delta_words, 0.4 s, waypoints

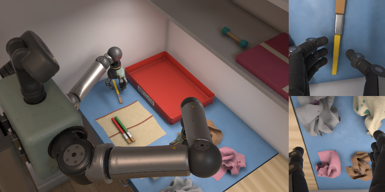R 174 1172 760, 0 100 0, -59 0 81, 126, tips 0 -75 145, 23 74 147, 0 74 147, -23 74 147. L -148 1309 1309, -1 100 0, -95 -1 -31, 34, tips 0 27 145, 23 -25 146, 0 -25 146, -23 -25 146. Base. Camera 1349, 0 73 69, 100 -1 0

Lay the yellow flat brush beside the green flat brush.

R right 0 tipaway 0 L right 1 down 1 near 2 tipaway 0 close 1t500500500i500499500m500499500r500500500 B500500500
